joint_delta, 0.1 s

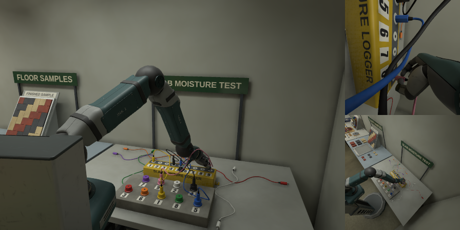R joints 36 55 98 -32 -59, 598 -410 76, 12 -72 -68, 99 13 4, 2, tips 17 33 109, 19 56 109, 6 45 63. Torso joints 729. Base. Camera -420 -315 597, 96 9 -25, 9 -100 0

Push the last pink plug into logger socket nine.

R502507494507514498t503528477i505476482m500500500
